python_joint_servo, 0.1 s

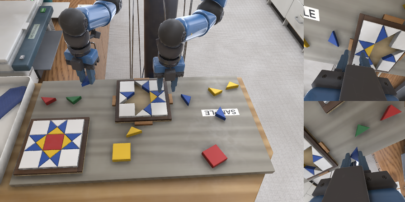R joints 10 -7 122 -1 -114 4, 373 -271 77, 1 -1 -100, -25 -97 1, 26. L joints -33 6 106 0 -113 38, 404 8 70, -1 0 -100, 10 -100 0, 37. Torso joints 759. Base. Camera 957 -54 669, -63 2 -77, 0 100 2
right.servo_j([0.179, -0.124, 2.134, -0.013, -1.995, 0.067])
right.gripper.move(0.026)
left.servo_j([-0.568, 0.113, 1.847, 0.002, -1.965, 0.668])
left.gripper.move(0.037)
torso.move(0.759)
base.move(0.000, 0.000, 0.000)

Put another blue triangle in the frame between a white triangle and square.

right.servo_j([-0.003, -0.133, 2.140, -0.003, -2.002, 0.157])
right.gripper.move(0.023)
left.servo_j([-0.406, 0.105, 1.856, 0.001, -1.967, 0.532])
